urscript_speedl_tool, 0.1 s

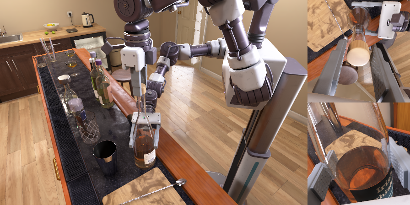R -46 497 429, -8 18 -98, -100 0 8, 77. L -44 281 447, -1 100 -1, 29 1 96, 37. Camera 647, -1 59 81, 100 2 0

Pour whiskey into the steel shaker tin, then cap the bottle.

speedl(in_tool([0.000, 0.000, 0.000, 0.00, 0.00, 0.00]), a=5) # right
rq_move(86) # right
speedl(in_tool([0.000, 0.000, 0.000, 0.00, -0.01, -0.03]), a=5) # left
rq_move(75) # left
